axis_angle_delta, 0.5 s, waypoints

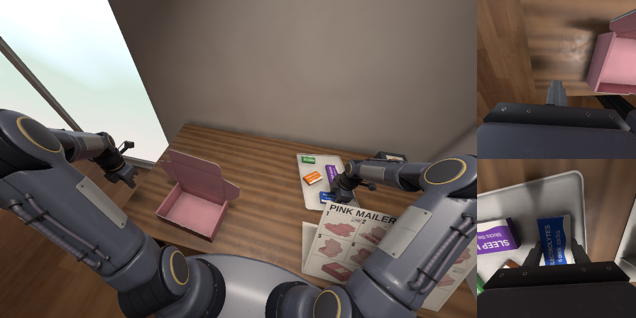R 510 -336 20, 0 0 -100, -100 0 0, 54. L 336 509 147, 0 0 -100, -18 -98 0, 0. Base. Head 11 49. Camera 49 16 742, 64 13 -76, 20 -98 0

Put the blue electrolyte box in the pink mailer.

right position: -0.5 1.2 6.7; rotation: -0.06 -0.05 1.00 0.3; gripper: 5.2
left rotation: -0.97 -0.24 0.00 0.1; gripper: 0.3
base: 0.0 0.0 0.0
head: -0.1 0.0
